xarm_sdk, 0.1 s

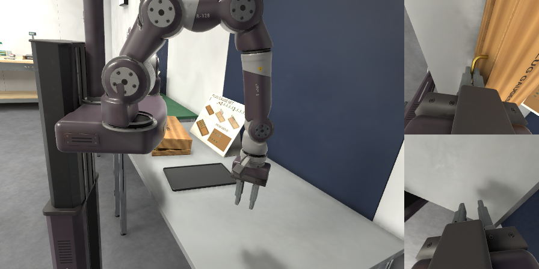R 378 -218 156, -1 0 -100, 87 -50 -1, 29. L 39 606 79, 22 3 -98, 96 16 22, 8. Base. Camera 136 -800 562, 16 93 -34, 99 -14 9
right.set_servo_cartesian([378.5, -218.5, 156.2, -179.6, 0.2, 60.1])
right.set_gripper_position(266)
left.set_servo_cartesian([39.3, 605.5, 78.6, 167.2, 0.5, 99.6])
left.set_gripper_position(73)
base.move(0.0, 0.0, 0.0)

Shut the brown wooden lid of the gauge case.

right.set_servo_cartesian([378.0, -218.6, 156.3, -179.7, 0.2, 60.1])
left.set_servo_cartesian([37.4, 605.3, 77.6, 167.3, 0.4, 99.2])
left.set_gripper_position(59)
base.move(0.1, -0.1, 0.0)
